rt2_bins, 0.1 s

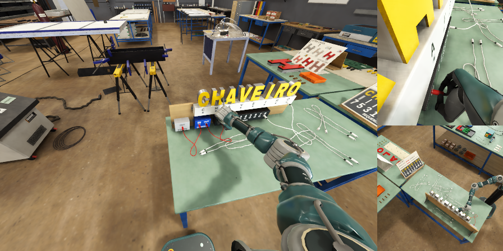R 688 -363 48, 51 20 -84, -11 -95 -29, 0, tips 15 35 106, 18 56 109, 6 44 63, -10 43 56, -22 42 51. Base. Head -11 46. Camera 130 -21 667, 68 -14 -72, -20 -98 0

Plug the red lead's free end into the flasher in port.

0 129 128 128 128 128 128 255 128 128 128 128 128 128 128 128 128 128 128 128 128 128 128 128 128 128 128 128
